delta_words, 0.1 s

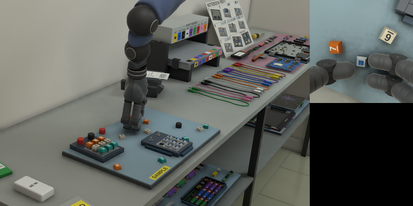R -17 628 1389, 3 99 16, -25 16 -96, 15, tips 0 -20 159, 15 18 160, -15 18 160. Base. Camera 654, 3 37 93, 100 -7 0

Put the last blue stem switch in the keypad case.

R right 0 close 6t500505500i500495500m500495500 B500500500
